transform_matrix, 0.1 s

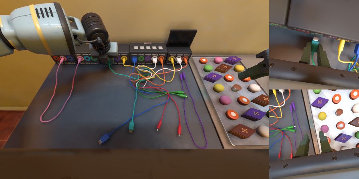R 416 -346 183, 34 1 -94, 1 -100 0, 27. L 624 127 56, 36 0 -93, -1 -100 0, 17. Base. Head 0 55. Camera 193 0 428, 57 0 -82, 0 -100 0
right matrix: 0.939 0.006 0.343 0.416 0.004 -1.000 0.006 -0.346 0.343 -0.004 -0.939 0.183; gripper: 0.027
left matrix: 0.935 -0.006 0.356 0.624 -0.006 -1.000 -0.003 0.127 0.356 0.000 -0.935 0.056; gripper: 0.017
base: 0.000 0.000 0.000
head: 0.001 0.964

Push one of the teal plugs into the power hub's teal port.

left matrix: 0.935 -0.006 0.355 0.627 -0.006 -1.000 -0.002 0.126 0.355 0.000 -0.935 0.056; gripper: 0.000
head: 0.001 0.963
